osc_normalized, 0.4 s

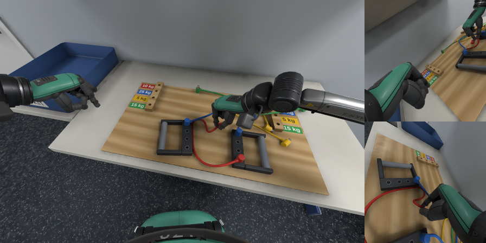R 408 -150 61, -1 1 -100, 78 62 0, 0, tips 16 37 125, 16 53 126, 7 45 63, -10 42 56, -22 42 51. L 448 231 139, 21 -29 -93, -73 59 -35, 0, tips 21 -44 80, 18 -47 124, 6 -44 74, -10 -40 67, -23 -39 60. Base. Camera 134 -6 438, 61 -5 -79, -7 -100 1

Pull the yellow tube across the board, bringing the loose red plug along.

[0.449, 0.239, 0.198, -0.004, 0.000, 0.037, 1.00, 0.000, 0.000, 0.000, 0.000, 0.000, 0.000, 0.000, 0.000, 0.000, 0.000, 0.000, 0.000, 0.000, 0.000, 0.000, 0.000, 0.000, 0.000, 0.000, 0.000, 0.000, 1.00, 0.000, 0.000, 0.000, 0.000, 0.000, 0.000, 0.000, 0.000, 0.000, 0.000, 0.000, 0.000, 0.000, 0.000, 0.000, 0.000, 0.000, 0.000]
